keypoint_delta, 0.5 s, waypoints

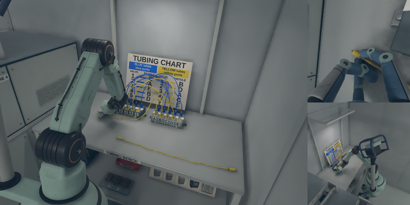R -301 695 1087, -56 65 52, 48 76 -44, 19, tips 0 28 102, 11 5 145, -12 5 145. Base. Camera 712, 2 49 87, 100 -4 0

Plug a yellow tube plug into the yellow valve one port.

R500500500508512492492487507t500500501i484494491m516494491 B500500500
